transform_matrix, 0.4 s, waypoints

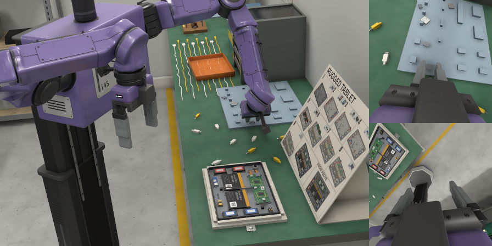R 369 -248 333, 0 0 -100, 0 -100 0, 94. L 347 429 35, -39 59 -70, 83 55 0, 26. Base. Camera 1003 -1065 882, -47 75 -46, 87 49 -8
right matrix: 1.000 0.001 0.001 0.369 0.001 -1.000 0.001 -0.248 0.001 -0.001 -1.000 0.333; gripper: 0.094
left matrix: -0.391 0.833 -0.391 0.347 0.586 0.553 0.592 0.429 0.710 0.002 -0.704 0.035; gripper: 0.026
base: 0.000 0.000 0.000

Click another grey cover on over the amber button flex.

right matrix: 1.000 0.001 0.001 0.369 0.001 -1.000 0.002 -0.249 0.001 -0.002 -1.000 0.333
left matrix: -0.496 0.834 -0.241 0.351 0.752 0.552 0.361 0.427 0.435 -0.002 -0.901 0.067; gripper: 0.029
